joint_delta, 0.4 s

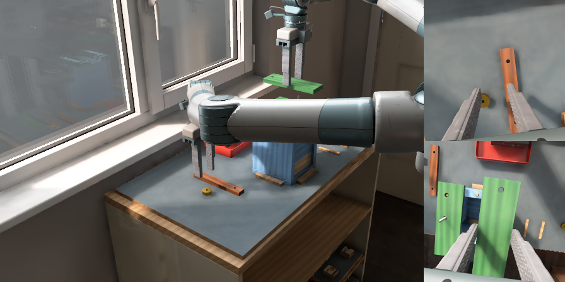R joints 111 34 -96 107 -72 91 -102, 560 -145 322, 0 0 -100, -10 -99 0, 58. L joints 85 21 -97 72 -92 80 -135, 721 129 80, 0 0 -100, -10 -99 0, 45. Torso joints 698. Base. Camera -33 1121 816, 52 -72 -45, -82 -57 -4

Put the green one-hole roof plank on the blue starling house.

R460447481525461446571489 L501500500501500500501500
